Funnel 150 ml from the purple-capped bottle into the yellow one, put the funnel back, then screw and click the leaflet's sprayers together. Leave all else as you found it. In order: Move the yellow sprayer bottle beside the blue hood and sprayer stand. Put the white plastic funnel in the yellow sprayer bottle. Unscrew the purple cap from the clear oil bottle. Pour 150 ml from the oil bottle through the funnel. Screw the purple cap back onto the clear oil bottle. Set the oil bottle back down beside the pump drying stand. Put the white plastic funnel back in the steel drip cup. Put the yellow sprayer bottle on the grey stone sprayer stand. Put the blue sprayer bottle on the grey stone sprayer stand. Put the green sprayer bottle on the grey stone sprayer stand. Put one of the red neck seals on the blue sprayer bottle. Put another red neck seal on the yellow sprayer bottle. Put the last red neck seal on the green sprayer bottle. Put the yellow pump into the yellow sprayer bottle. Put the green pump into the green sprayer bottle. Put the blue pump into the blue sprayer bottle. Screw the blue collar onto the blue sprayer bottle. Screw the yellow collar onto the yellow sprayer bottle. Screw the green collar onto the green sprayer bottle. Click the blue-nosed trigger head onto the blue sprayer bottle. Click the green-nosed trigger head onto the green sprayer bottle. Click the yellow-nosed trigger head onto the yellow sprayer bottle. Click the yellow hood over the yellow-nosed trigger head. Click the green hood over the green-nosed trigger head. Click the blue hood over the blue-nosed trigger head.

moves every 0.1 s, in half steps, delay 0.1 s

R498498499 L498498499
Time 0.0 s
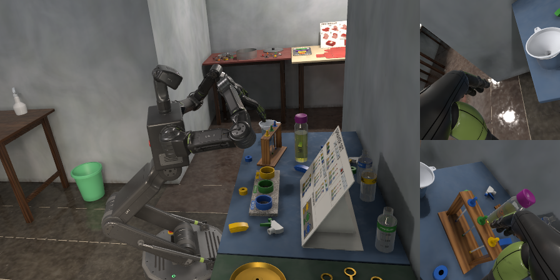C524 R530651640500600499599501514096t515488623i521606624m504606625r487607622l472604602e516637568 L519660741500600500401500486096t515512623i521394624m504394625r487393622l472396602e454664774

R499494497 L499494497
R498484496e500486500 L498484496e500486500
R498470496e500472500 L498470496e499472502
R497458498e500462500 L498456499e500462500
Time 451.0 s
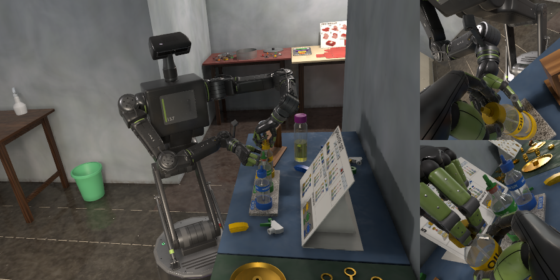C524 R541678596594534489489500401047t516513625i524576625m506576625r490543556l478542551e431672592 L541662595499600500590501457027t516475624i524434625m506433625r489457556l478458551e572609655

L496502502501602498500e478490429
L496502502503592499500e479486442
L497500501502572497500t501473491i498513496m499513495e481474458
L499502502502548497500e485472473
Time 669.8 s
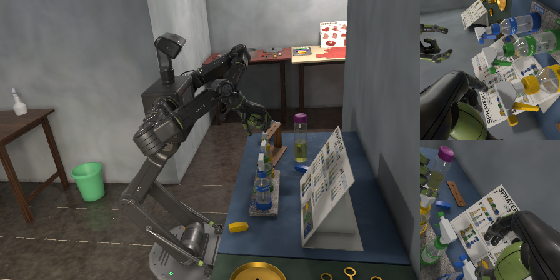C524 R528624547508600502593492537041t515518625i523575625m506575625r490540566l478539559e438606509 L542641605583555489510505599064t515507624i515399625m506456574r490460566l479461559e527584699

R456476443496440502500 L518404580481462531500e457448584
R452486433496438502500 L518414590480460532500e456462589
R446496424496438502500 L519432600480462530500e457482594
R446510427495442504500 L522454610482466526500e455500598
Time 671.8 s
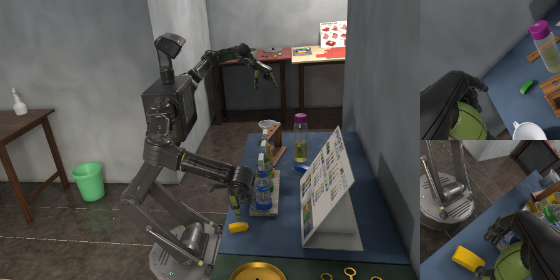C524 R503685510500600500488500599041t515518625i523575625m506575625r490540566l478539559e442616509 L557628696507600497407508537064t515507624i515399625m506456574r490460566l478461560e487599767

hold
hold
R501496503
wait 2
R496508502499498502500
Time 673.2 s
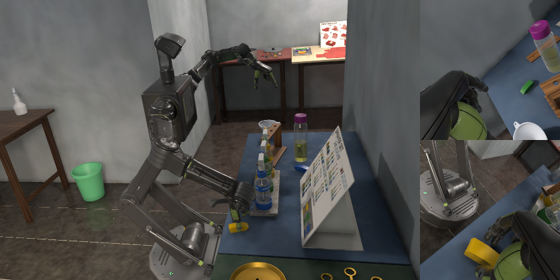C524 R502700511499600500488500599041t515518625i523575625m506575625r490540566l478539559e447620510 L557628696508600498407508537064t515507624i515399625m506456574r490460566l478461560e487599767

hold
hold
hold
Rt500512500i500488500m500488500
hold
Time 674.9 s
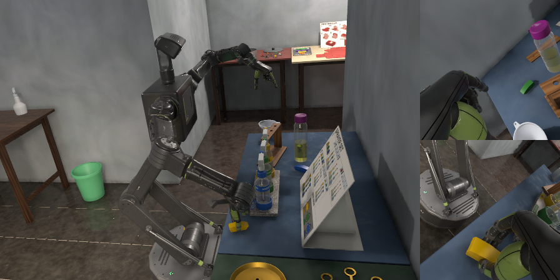C524 R502700511499600500488500599019t515530624i525564625m507564625r490540559l479539553e447620510 L557628696508600498407508537064t515507624i515399625m506456574r490460566l478461560e487599767

R500432510500506500500
R506412519500514500500r499501499l500501499
R511394530500524500500
R514384539500530500500
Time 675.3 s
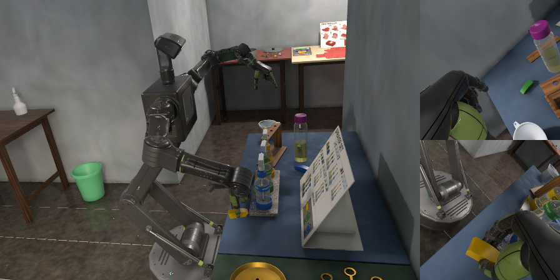C524 R504684513499600500495500600019t515530624i524564625m507564625r490541557l478541552e441617509 L557628696508600498407508537064t515507624i515399625m506456574r490460566l478461560e487599767

R517380543500534500500t504532486r500502499l500501499
R517380543501536498500
R517380543503536499500
R518378544502536501500
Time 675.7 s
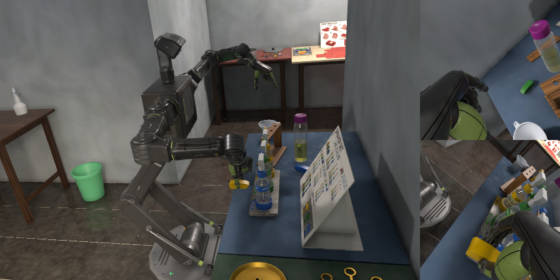C524 R508659522500600500521500598019t515530624i524564625m507564625r490543556l478542551e433614509 L557628696508600498407508537064t515507624i515399625m506456574r490460566l478461560e487599767

R519386547502536501500
R521396554500536500500e508480503
R528418568500540500500e512478503
R538446586502544501500
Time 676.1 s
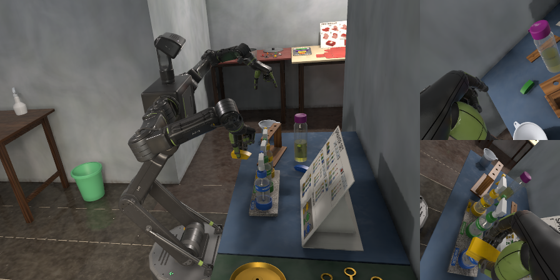C524 R512635533500600499546501589019t515530624i524564625m507564625r490543556l478542551e433611509 L557628696508600498408508537064t515507624i515399625m506456574r490460566l478461560e487599767

R546472602502546501500
R551490610501548498500
R552498616501550498500
R552500618501550498500t505532486e569462513
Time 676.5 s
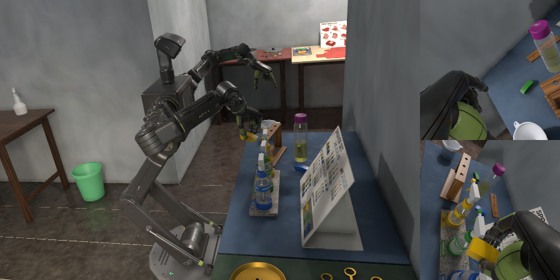C524 R522630555499600499574501567019t515530624i524564625m507564625r490543556l478542551e440607509 L557628696508600498407508537064t515507624i515399625m506456574r490460566l478461560e487599766

R550504612501550498500e574452519
R545512601501554498500
R540520590501558498500
R537526581501560498500
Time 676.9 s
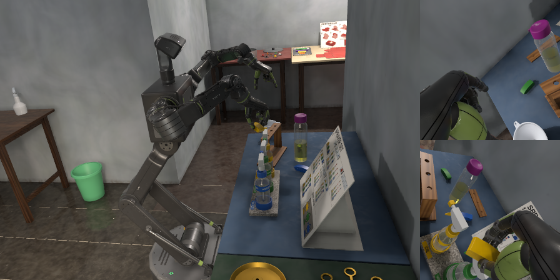C524 R533632578499600499594501534019t515530624i524564625m507564625r490543556l478542551e456597513 L557628696508600498407508537064t515507624i515399625m506456574r490460566l478461560e487599766

R532530573501558498500
R528528565501556498500
R523524552501546498500
R515514535501532498500
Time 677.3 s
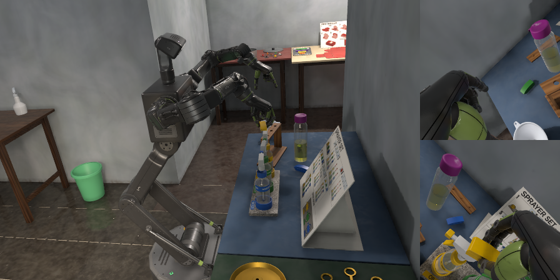C524 R540639594500600499600500493019t515530624i524564625m507564625r490543556l478542551e476589525 L557628696508600498407508537064t515507624i515399625m506456574r490460566l478461560e487599766

R506506519501518498500e527486528
hold
hold
hold
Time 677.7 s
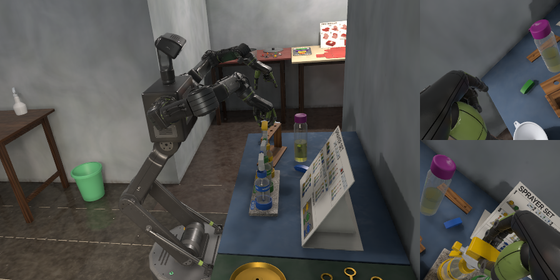C524 R542640597500600500598500481019t515530624i524564625m507564625r490543556l478542551e483586532 L557628696508600497407508537064t515507624i515399625m506456574r490460566l478461560e487599767

hold
hold
R498500499
R498500496
R496500495
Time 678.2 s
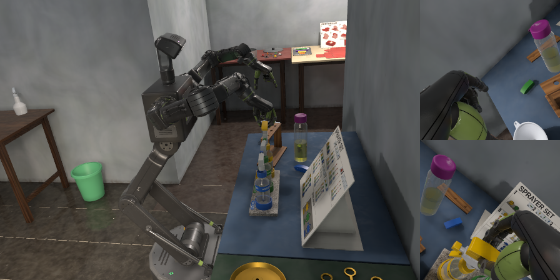C524 R542640597500600500598500482019t515530624i524564625m507564625r490543556l478542551e483586531 L557628696508600497407508537064t515507624i515399625m506456574r490460566l478461560e487599767

hold
hold
hold
R501500498499500509500
R507500497497498522500
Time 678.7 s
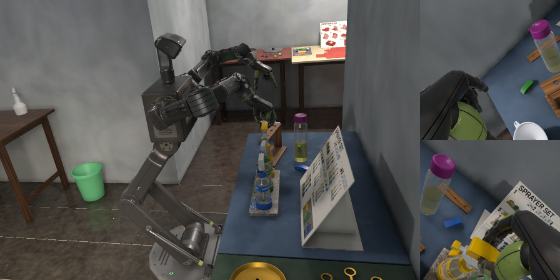C524 R541641597500600500598500482019t515530624i524564625m507564625r490543556l478542551e483586531 L557628696508600497407508537064t515507624i515399625m506456574r490460566l478461560e487599767

R511502498497496532500
R511502498498496535500
R511502498495496535500
R511502498495496535500
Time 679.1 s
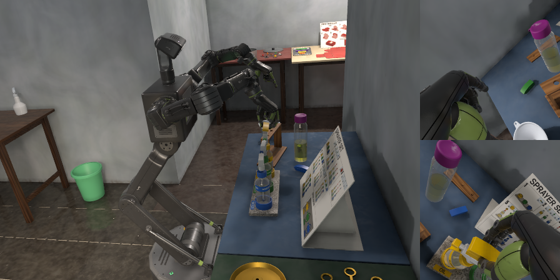C524 R543641597479598497597520483019t515530624i524564625m507564625r490543556l478542551e487586536 L557628696508600497407508537064t515507624i515399625m506456574r490460566l478461560e487599767

R508504498498496528500
R501508498t506532487
R497508498
R492504497
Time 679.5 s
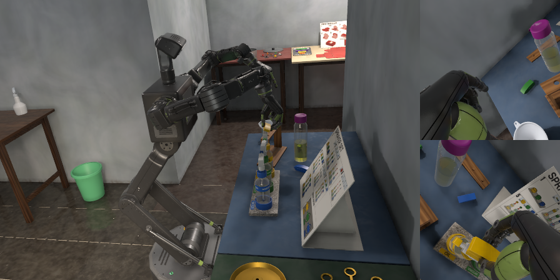C524 R545642597461592494591538485019t516530624i524564625m507564625r490543556l478542551e493587541 L557628696508600497407508537064t515507624i515399625m506456574r490460566l478461560e487599767

R488500499499500497500
R486498500496502485500e487488491
R483498500493502471500e477480484
R482498502495500465500t503532486
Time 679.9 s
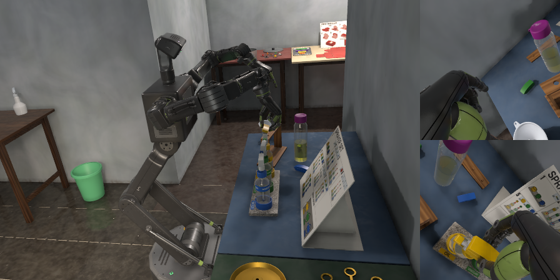C524 R543643596465594493593533484019t518530624i524564625m507563625r490543556l478542551e491586540 L557628696508600497408508537064t515507624i515399625m506456574r490460566l478461560e486599767

R482498502495498468500 L497498498
R486500500496500471500
R488502499496500473500
R494504498504500483500
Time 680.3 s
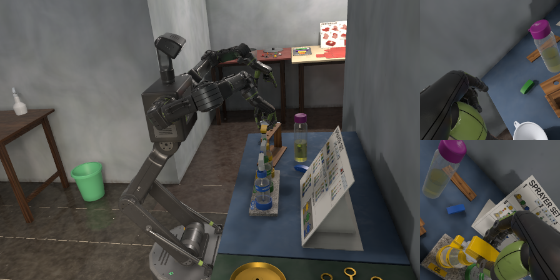C524 R541644597489599490598509484019t517530624i524564625m507563625r490543556l478542551e487584536 L557628696508600497407508537064t515507624i515399625m506456574r490460566l478461560e487599767

R497504493512500493500
R500506490517500497500
R501508491514500497500t502532486
R501506498508500498500
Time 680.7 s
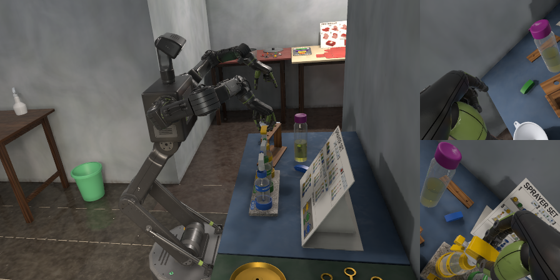C524 R541645596497600497599502484019t517530624i524564625m507563625r490543556l478542551e484587532 L557628696508600497407508537064t515507624i515399625m506456574r490460566l478461560e487599767

R501504503
R501506503
R499510502
R496510499
